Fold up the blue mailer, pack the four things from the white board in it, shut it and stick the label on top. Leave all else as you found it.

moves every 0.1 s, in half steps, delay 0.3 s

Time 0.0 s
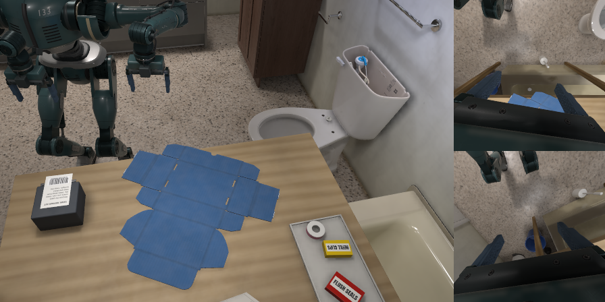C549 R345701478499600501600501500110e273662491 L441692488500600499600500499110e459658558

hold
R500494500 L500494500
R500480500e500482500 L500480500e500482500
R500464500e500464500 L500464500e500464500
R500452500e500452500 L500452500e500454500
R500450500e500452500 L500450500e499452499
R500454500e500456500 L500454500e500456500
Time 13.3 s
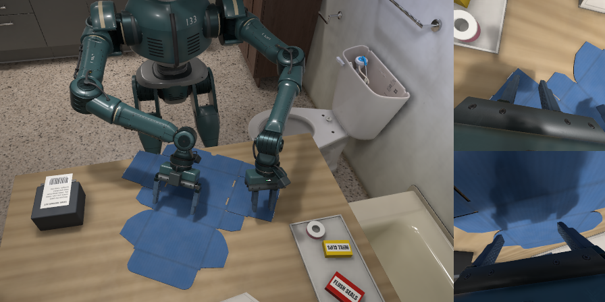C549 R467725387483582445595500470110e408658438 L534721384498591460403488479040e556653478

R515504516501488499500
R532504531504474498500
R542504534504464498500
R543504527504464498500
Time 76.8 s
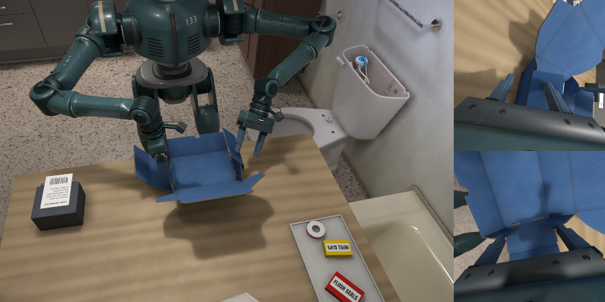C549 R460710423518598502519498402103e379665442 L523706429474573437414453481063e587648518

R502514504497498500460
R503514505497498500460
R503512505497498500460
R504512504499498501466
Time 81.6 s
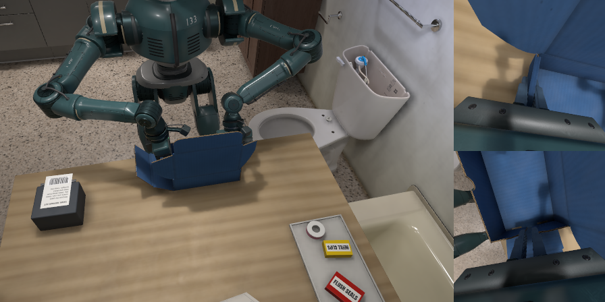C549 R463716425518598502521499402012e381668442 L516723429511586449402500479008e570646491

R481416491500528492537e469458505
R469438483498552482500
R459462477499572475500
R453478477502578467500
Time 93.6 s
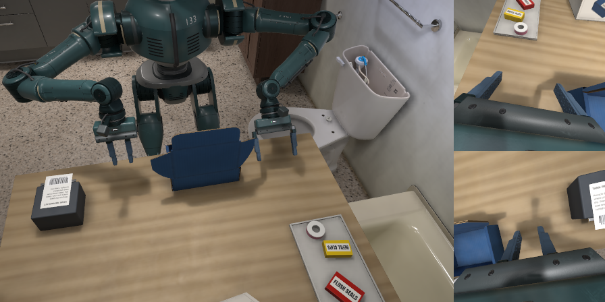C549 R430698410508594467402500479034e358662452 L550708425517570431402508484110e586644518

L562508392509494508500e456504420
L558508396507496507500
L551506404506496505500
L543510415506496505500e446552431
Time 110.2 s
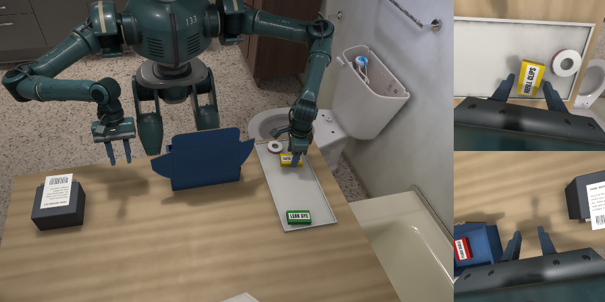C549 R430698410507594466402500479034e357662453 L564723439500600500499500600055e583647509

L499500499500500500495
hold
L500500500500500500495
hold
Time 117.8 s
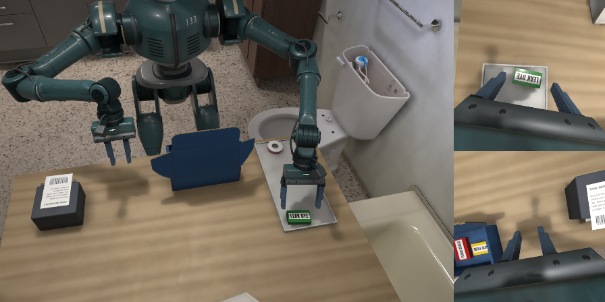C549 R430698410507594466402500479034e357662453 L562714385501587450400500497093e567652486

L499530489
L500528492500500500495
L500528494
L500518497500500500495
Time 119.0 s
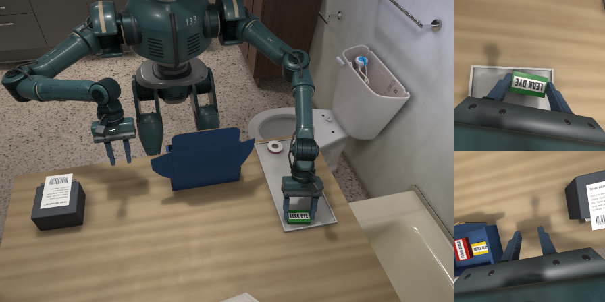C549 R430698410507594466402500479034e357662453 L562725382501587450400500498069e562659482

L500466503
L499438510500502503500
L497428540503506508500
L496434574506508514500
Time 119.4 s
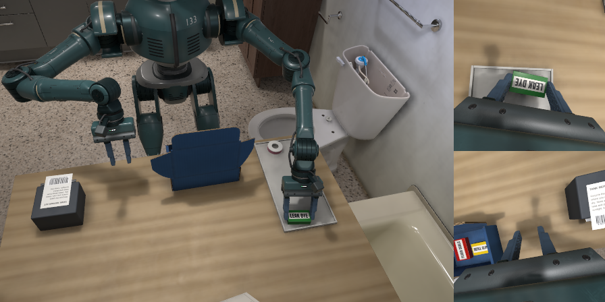C549 R430698409507594467402500479034e357662453 L562724382501587450400500498068e562659482

L495450602508512518500
L491464618508516521500
L490470625508516524500
L490472625508516524500
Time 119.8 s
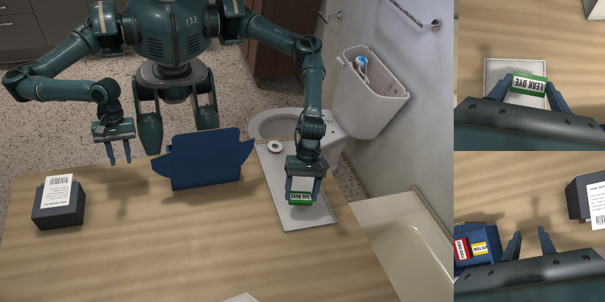C549 R430698410507594467402500479034e357662453 L562709393494588452400494502068e571651491

L490472625507518522500
L489472624507520522500e532500603
L476474623503526521500
L459480619497536519500
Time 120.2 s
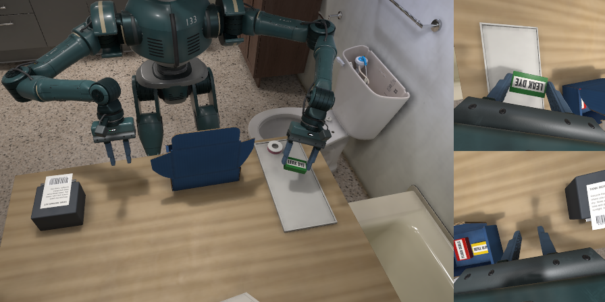C549 R430698410507594467402500479034e357662453 L560703419475587459403478513068e585649513

L434490604485554514500
L411498582476566508500
L392504546473564500500
L382506510471556493500
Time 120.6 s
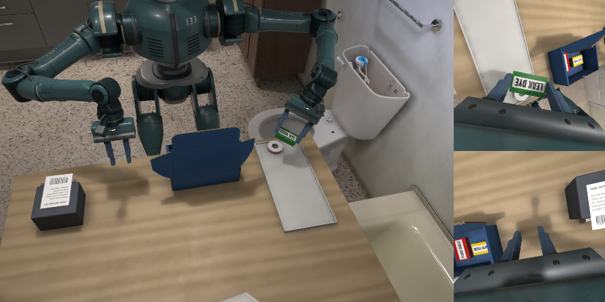C549 R430698410507594467402500479034e357662453 L554698444455582466412466534068e590650536

L384506471479542487500e492490418
L392506444486530482500e483478386
L395506431489524479500e468480367
L400508429490520478500e457482371
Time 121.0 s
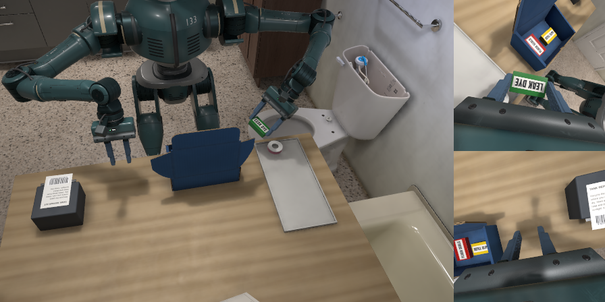C549 R430698410507594466402500479034e357662453 L531699452443578473436479574068e591652539

L404516433492520479500e446486377
L416528441492518482500e444490397
L444552461494512489500
L476570482497504495500
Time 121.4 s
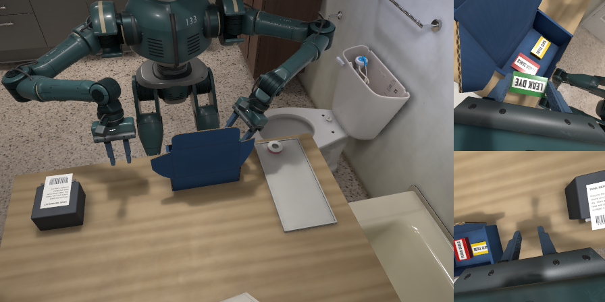C549 R430698410507594466402500479034e357662453 L508700438451584476448494585068e584648512

L494574495
L501568499
L503554500
L501540501
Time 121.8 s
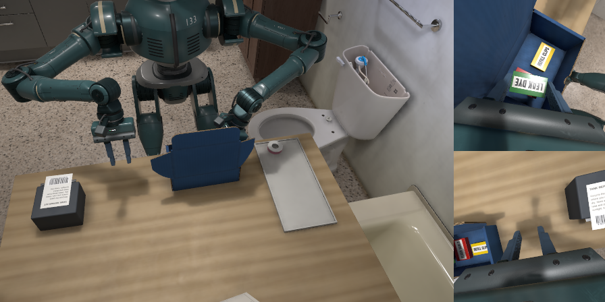C549 R430698410507594466402500479034e357662453 L498712431456587477455500589068e575649496

L500520500
hold
hold
L501506501501500499513
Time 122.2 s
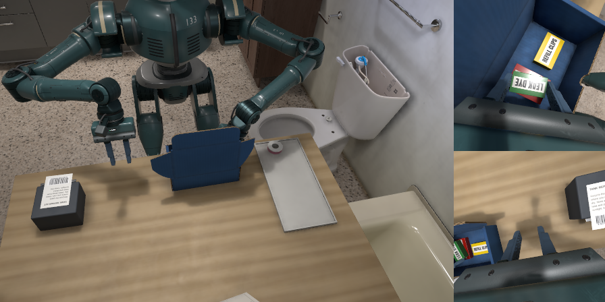C549 R430698410507594466402500479034e357662453 L498722431455586477454500589069e574655495

hold
hold
hold
L500494500
L500470500
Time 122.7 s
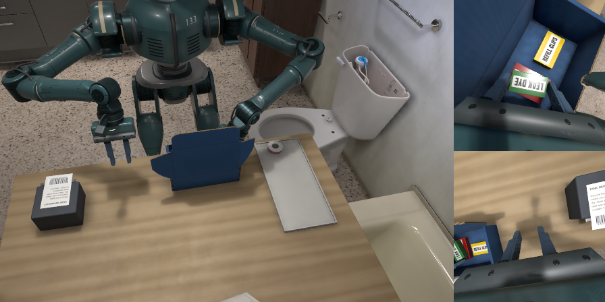C549 R430698410507594467402500479034e357662453 L498723431456587477454500589079e574655495

L501448499
L501460499
L500486500
hold
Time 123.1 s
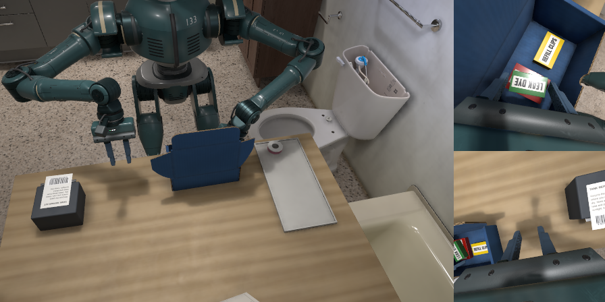C549 R430698409507594467402500479034e357662453 L498720431456587477454500589081e574654495

hold
L501460501500500500496e503474505
L512428505500502494500
L545444521500504473500
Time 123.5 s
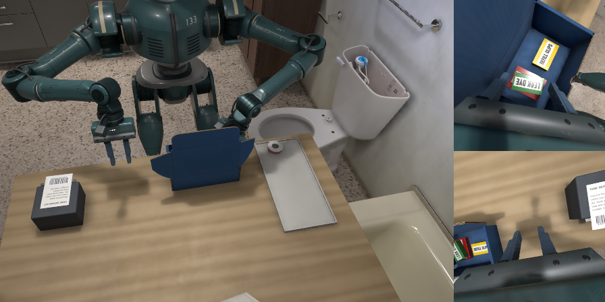C549 R430698410507594466402500479034e357662453 L498715431456587477454500589081e575652496

L580484539503506452500
L601512549505508446500
L609526552507508450500
L615524554513506461500e524488543
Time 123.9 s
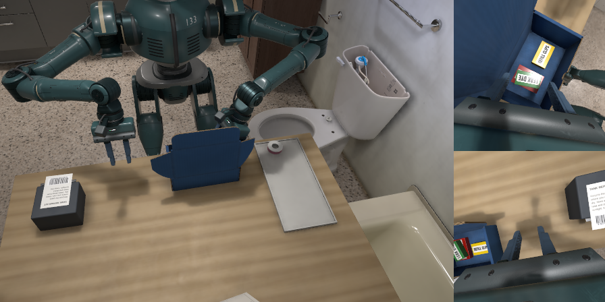C549 R430698410507594466402500479034e357662453 L502705433463590478456504590077e576645498

L616514553518504476500e529492555
L616502553521502489500
L612502549522500496500
L586520536518500500500
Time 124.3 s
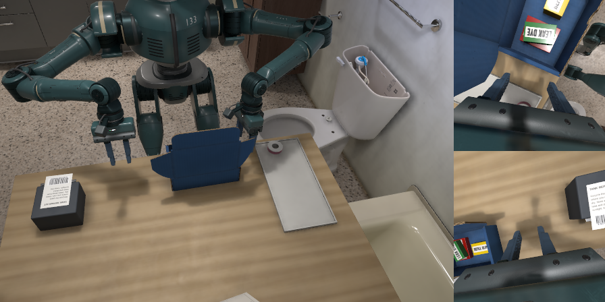C549 R430698410507594467402500479034e357662453 L525709443495599483464514592077e580640505

L554540524513500501500
L525532511
hold
hold
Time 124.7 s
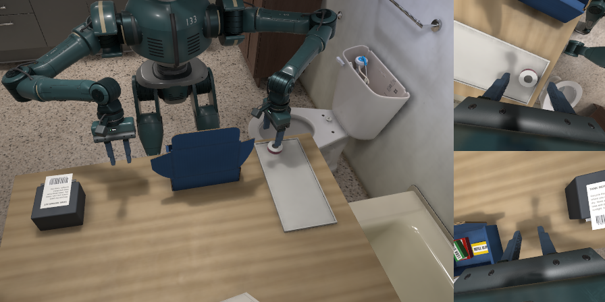C549 R430698410507594466402500479034e357662453 L548711453500600498465502594077e586642518

L500500500
L500504500500500500495
L501518499
L504532498
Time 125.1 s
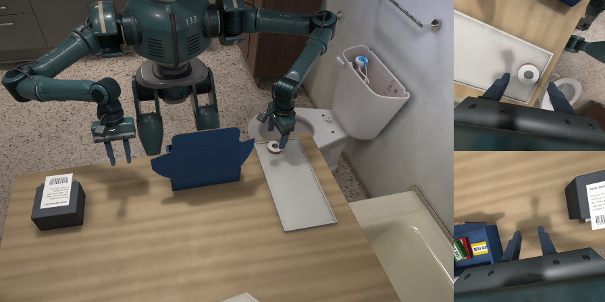C549 R430698410507594466402500479034e357662453 L551715454500600500465500594077e587644519

L503536500500500500495
L500532500
L500530500500500500495
L501528499
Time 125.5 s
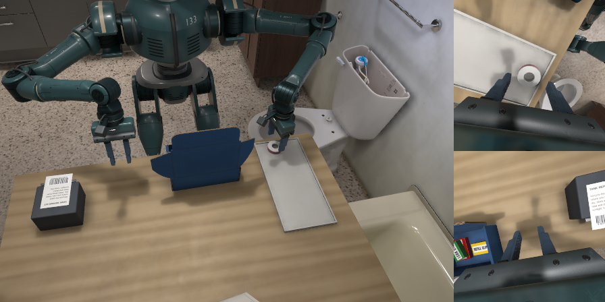C549 R430698410507594466402500479034e357662453 L551719454500600500465500594068e587645518

L501518501500500500495
hold
L500500500500500500495
hold
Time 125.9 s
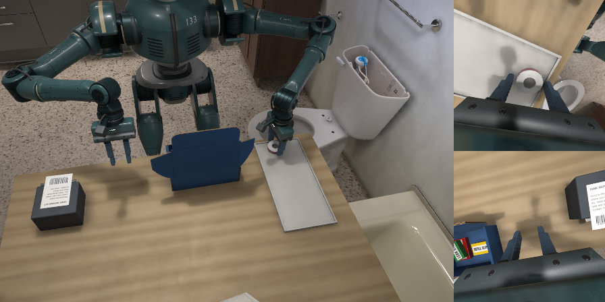C549 R430698410507594466402500479034e357662453 L551726454500600501465499594058e586648517

L500500500500500500495
Le499492499
hold
hold
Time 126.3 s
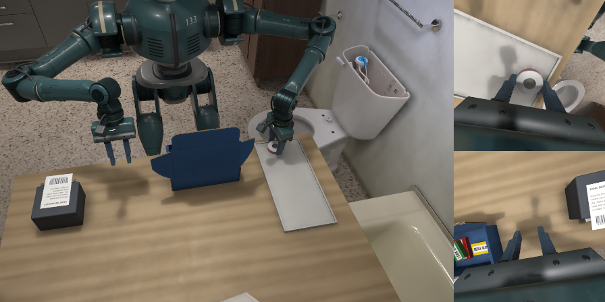C549 R430698410507594466402500479034e357662453 L551726454500600500465499594051e586648517

L497466500500500500495
L492432500
L471418506501494496500
L446422513504486490500
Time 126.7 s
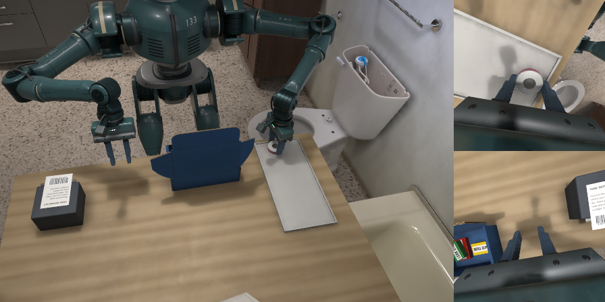C549 R430698410507594467402500479034e357662453 L551725454500600501465499594051e586647517

L418432520505480486500
L395444525506476484500e462450434
L386454519505478486500e447450418
L384458507503480487500e434452412
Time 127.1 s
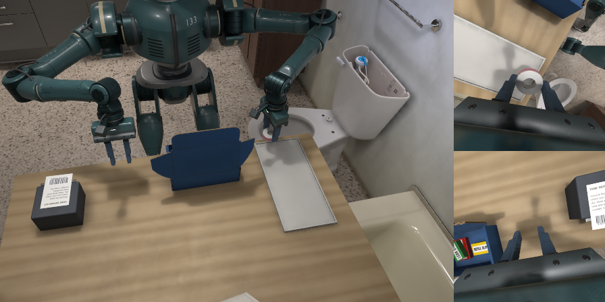C549 R430698410507594466402500479034e357662453 L543708456505600502459500591051e585641517

L382468489501484493500e421462408
L382478470501490499500e413474412
L385490449499498504500e413490420
L391498433498504509500e416506428
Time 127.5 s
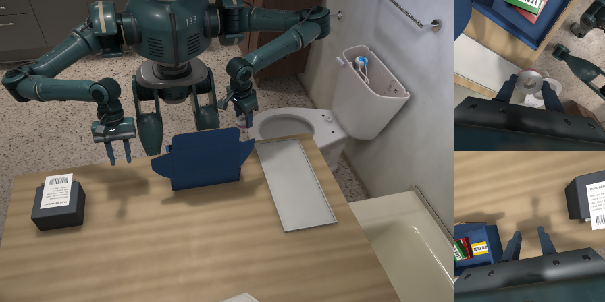C549 R430698410507594466402500479034e357662453 L519699460515599506446503584051e574631500

L403508419495510512500e423516439
L413516412494514516500e430524449
L421528411493514517500
L430540419492514515500
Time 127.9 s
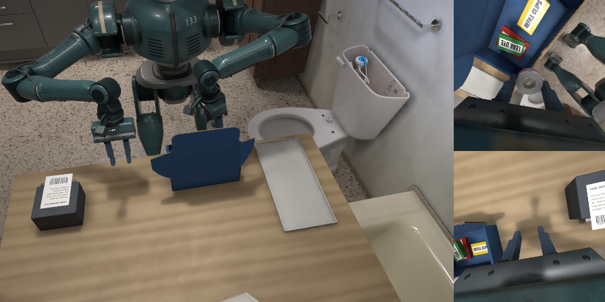C549 R430698410507594466402500479034e357662453 L494697448512599506445501584051e556628483

L456558447494510510500
L480574471
L498578487
L501570496
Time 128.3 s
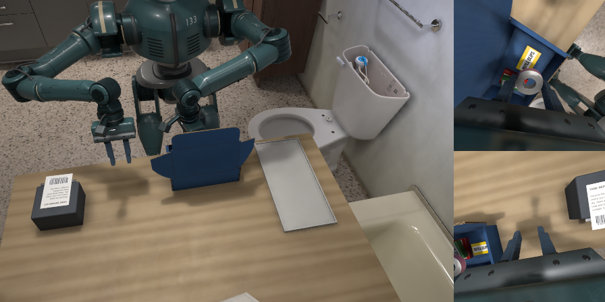C549 R430698410507594466402500479034e357662453 L478703431501600502453499588051e541635472

L503556500
L503538500
L501520501
hold
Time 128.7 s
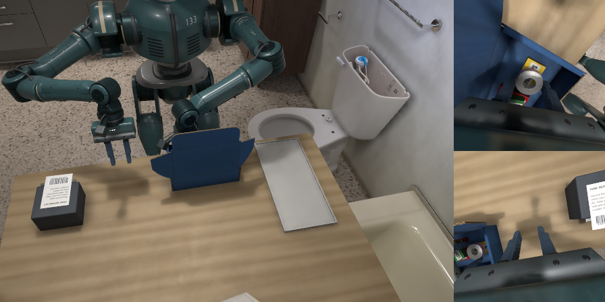C549 R430698410507594466402500479034e357662453 L476719429500600501454499589051e537644469

hold
L501506501500502500525
hold
hold
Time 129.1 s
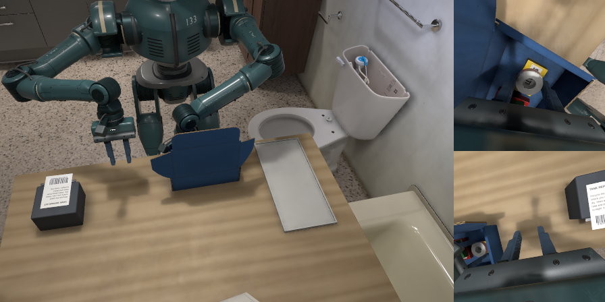C549 R430698410507594466402500479034e357662453 L476722429500600500454500589051e537646469

hold
hold
hold
L500492500
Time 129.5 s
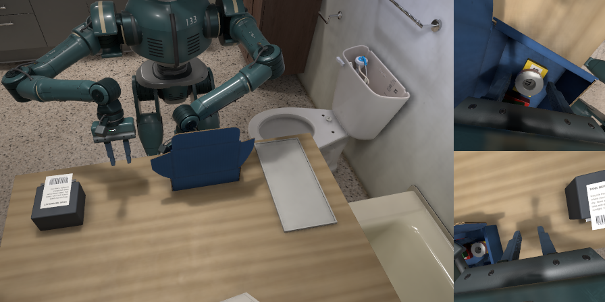C549 R430698410507594467402500479034e357662453 L477723429500600500455500589076e537647469

L499460499
L501424499500498500500
L510406506499494501500
L525414520497488503500
L556452539493476507500e576460544
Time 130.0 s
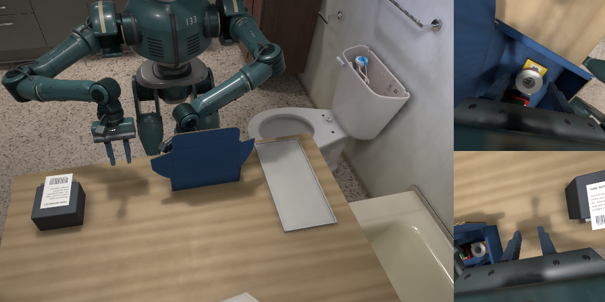C549 R430698409507594467402500479034e357662453 L477719429500600500455500589076e538645469

L584490559491464513500
L596514569491456516500
L599520569491454516500
L602522566492454515500
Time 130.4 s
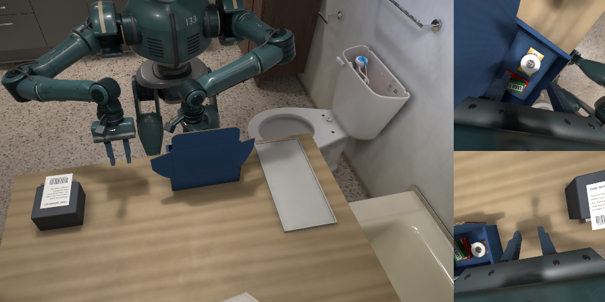C549 R430698409507594467402500479034e357662453 L483703434497600497446501584076e547635475

L604522563495452514500
L612522554496448510500e579524621
L619518541498444506500e559524617
L625514525497440500500e545522609
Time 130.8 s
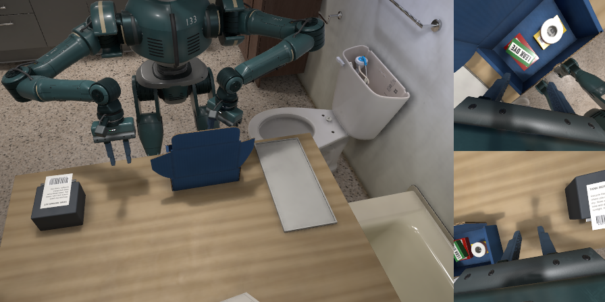C549 R430698410507594467402500479034e357662453 L504706448488598487421499562076e573637495

L628514515498438496500e530522593
L627514508497438492500e520518580
L619518504497440492500
L584538502497458495500
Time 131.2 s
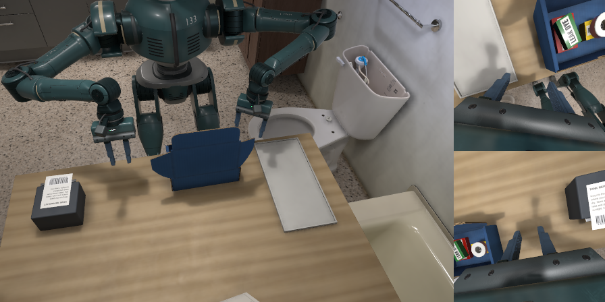C549 R430698410507594466402500479034e357662453 L530710457490597479403495525076e587643521

L543556500498480496500
L516542500
L503516500499498499500
hold
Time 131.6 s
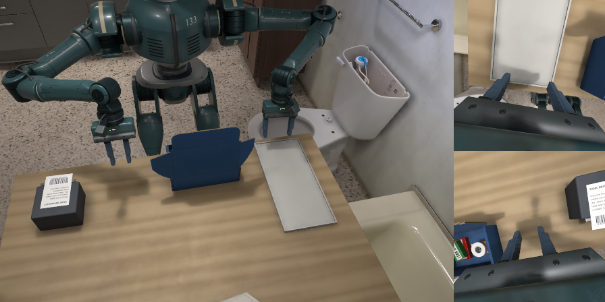C549 R430698410507594466402500479034e357662453 L553715458503597475401499484076e590647535

hold
hold
hold
L500498500
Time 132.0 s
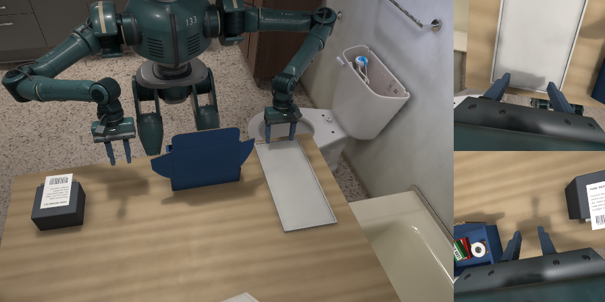C549 R430698410507594466402500479034e357662453 L555721458505597474402500481076e590649534

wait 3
L500512497500500500524
L500524497
L501528499
L501526499
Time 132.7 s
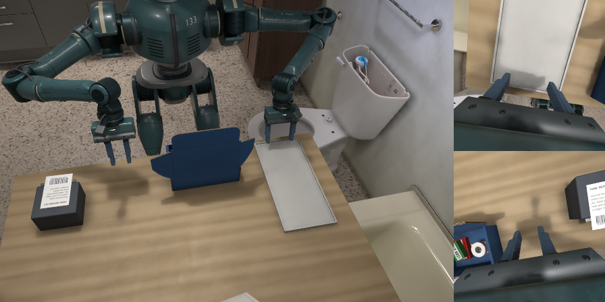C549 R430698410507594466402500479034e357662453 L555720458505597474402500481076e590649534

L499524501
L499520501
L504510490
L510508474499500499500
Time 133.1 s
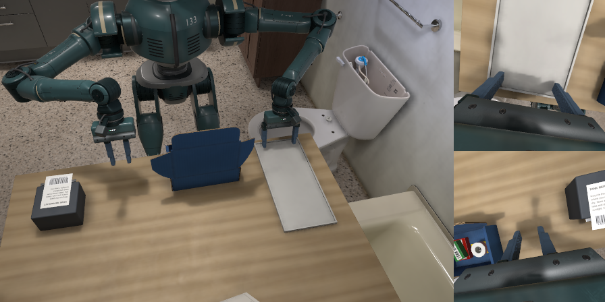C549 R430698410507594466402500479034e357662453 L555726457505597474402500481100e590650533

L514508454494500498500
L518508444493500499500e494494465
L522508434491498498500e490492457
L523508429490498496500
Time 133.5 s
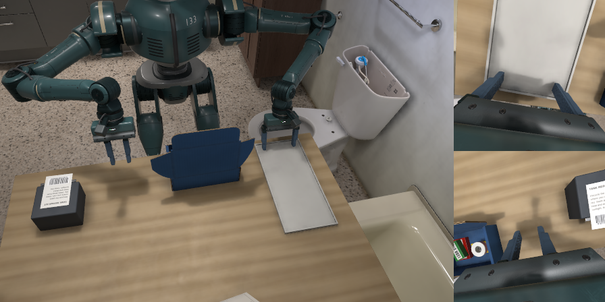C549 R430698410507594466402500479034e357662453 L556727455505596473402500482100e590650531

L524508428490500496500
L525508426490500496500
L525508426487498497500
L524508428487498497500
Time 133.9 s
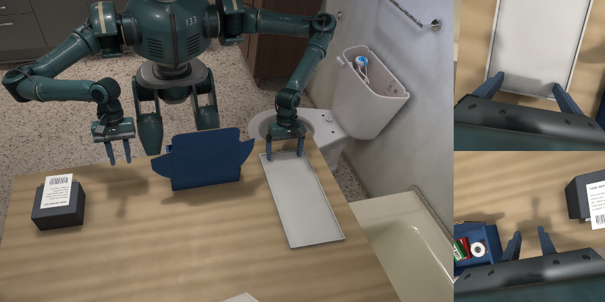C549 R430698410507594466402500479034e357662453 L559727442506594468402499481100e588649523

L524508428490498496500
L524510425490498496500e479502452
L524510425488498495500
L524510428490498496500
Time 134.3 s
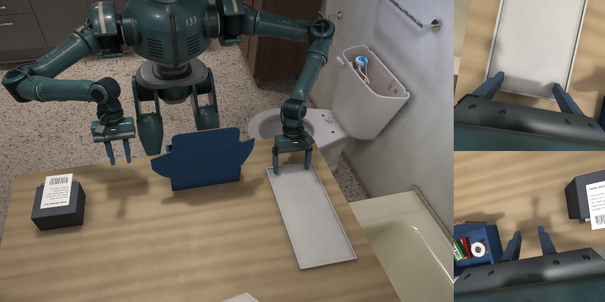C549 R430698410507594466402500479034e357662453 L564727427507591460402499481100e585650514

L524510428490500496500
L524510428490500496500
L524510428488498495500
L524510428488498495500
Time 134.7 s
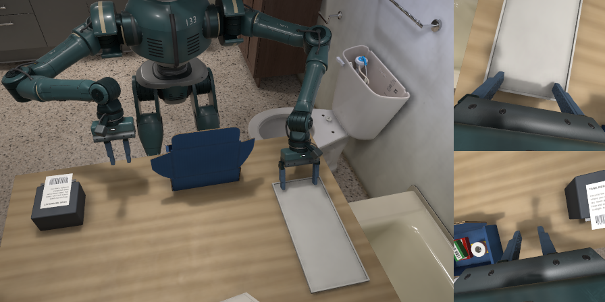C549 R430698410507594466402500479034e357662453 L568726411509587452402499480100e581651505

L524512428490498496500
L521512431491498495500
L519512437493498496500
L518512444493500496500
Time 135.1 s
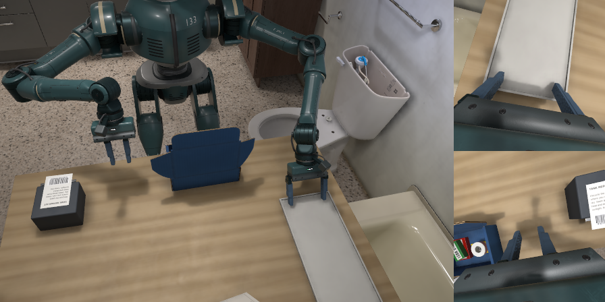C549 R430698410507594466402500479034e357662453 L572726396511583445402499479100e575655496

L518512447493500496500
L517510451493498496500
L510504471497498497500
L504494490
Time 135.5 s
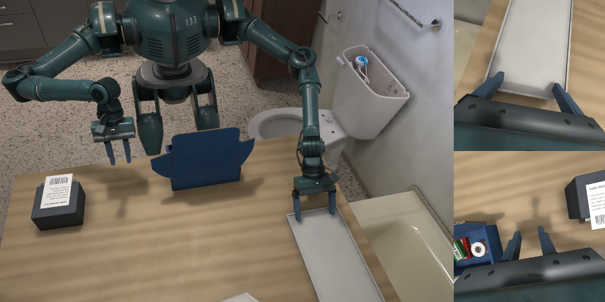C549 R430698410507594466402500479034e357662453 L576726382512579440402499479100e567660487

L501478501
L500460503
L499454507
L499458507
